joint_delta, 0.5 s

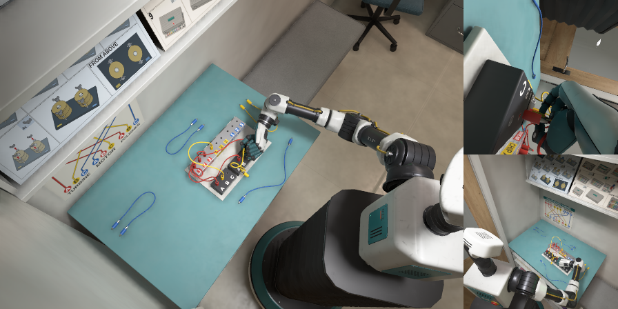R joints 8 41 81 111 -81 -158, 453 -293 64, 74 51 -44, -55 84 4, 1, tips 17 34 106, 18 57 109, 7 44 66, -10 42 59, -22 40 54. Torso joints 446. Base. Camera 442 261 1272, 4 -41 -91, -98 -20 5

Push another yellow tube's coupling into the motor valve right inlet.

R500499496499499498499t502510495i503490494m500501499r499501498l500501498 B500500500
